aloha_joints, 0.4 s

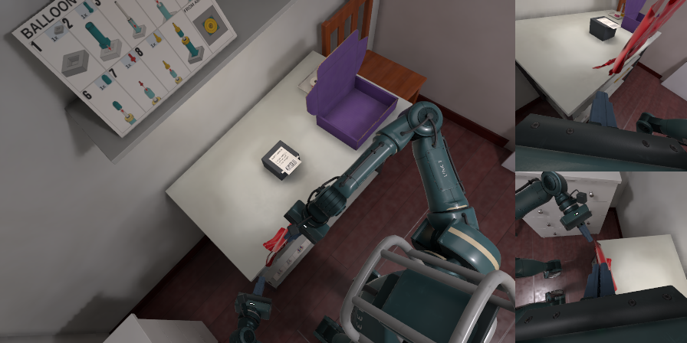R joints 117 36 -97 124 95 -53 -3, 385 11 330, 28 52 -80, 95 -1 32, 2. L joints -4 14 10 122 64 -83 131, 410 165 116, 44 -73 -52, -85 -52 0, 0. Torso joints 381. Base. Camera 162 118 1247, 43 -19 -88, -71 -67 -20
[-0.076, 0.239, 0.172, 2.134, 1.117, -1.449, 2.280, 0.00, 2.036, 0.630, -1.693, 2.163, 1.661, -0.923, -0.045, 0.02, 0.381, 0.000, 0.000, 0.000]

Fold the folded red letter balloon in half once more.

[-0.075, 0.240, 0.172, 2.135, 1.117, -1.450, 2.282, 0.00, 2.027, 0.629, -1.650, 2.133, 1.894, -0.978, -0.084, 0.00, 0.381, 0.000, 0.000, 0.000]
